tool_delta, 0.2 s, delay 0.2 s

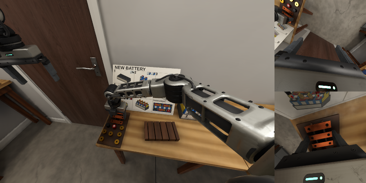R -120 508 325, 0 100 0, 98 0 -19, 75. L -393 211 305, 0 100 0, -98 0 -17, 110. Base. Camera 533, 0 67 74, 100 0 0

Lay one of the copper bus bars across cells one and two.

R501504458500500500490 B500500500
